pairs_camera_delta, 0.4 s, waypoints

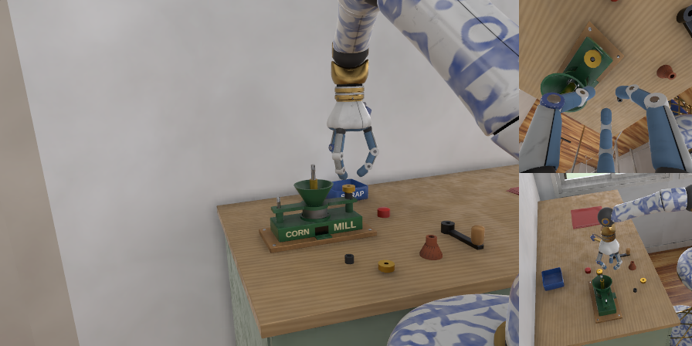R 192 -6 858, 4 97 23, 39 20 -90, 36, tips 0 -26 146, 23 12 146, -22 14 147. Base. Camera 369, -8 -97 -23

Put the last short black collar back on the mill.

position x=-18 y=+130 z=-85 rotation rx=-1.1 ry=-18.1 rz=-6.5 grip=+1 thumb thumb_x=+0 thumb_y=+0 thumb_z=+0 index index_x=+0 index_y=+0 index_z=+0 middle middle_x=-1 middle_y=-1 middle_z=+0 | base forward=+0 left=+0 turn_left=+0.0
